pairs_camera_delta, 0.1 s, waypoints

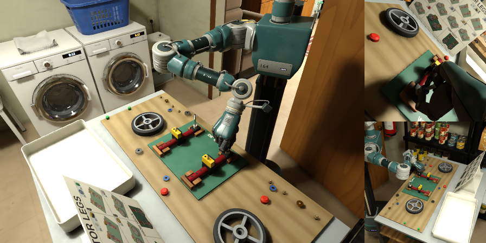R 165 100 865, 5 77 64, -61 53 -59, 7, tips 21 30 107, 18 61 108, 6 45 63, -10 43 56, -22 42 51. Base. Camera 703, -5 -77 -64

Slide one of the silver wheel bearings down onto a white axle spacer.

position x=+0 y=+6 z=+4 rotation rx=+0.2 ry=+0.0 rz=+0.0 grip=-7 thumb thumb_x=-1 thumb_y=+11 thumb_z=-6 index index_x=+3 index_y=-14 index_z=-8 middle middle_x=+0 middle_y=+0 middle_z=+0 ring ring_x=+0 ring_y=+0 ring_z=+0 little little_x=+1 little_y=-1 little_z=+1 | base forward=+0 left=-1 turn_left=+0.0
